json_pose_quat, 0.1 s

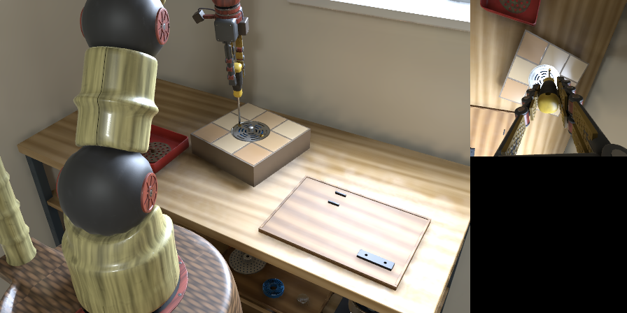R 716 277 252, 13 3 -99, 93 34 13, 31. Base. Camera -290 -450 849, 66 48 -57, 57 -82 -3
{"arm": {"position": [0.716, 0.277, 0.252], "rotation": [0.045, 0.574, 0.816, 0.050], "gripper": 0.031}, "base": [0.000, 0.000, 0.000]}

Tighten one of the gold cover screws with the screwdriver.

{"arm": {"position": [0.715, 0.277, 0.250], "rotation": [0.043, 0.574, 0.816, 0.053], "gripper": 0.022}}
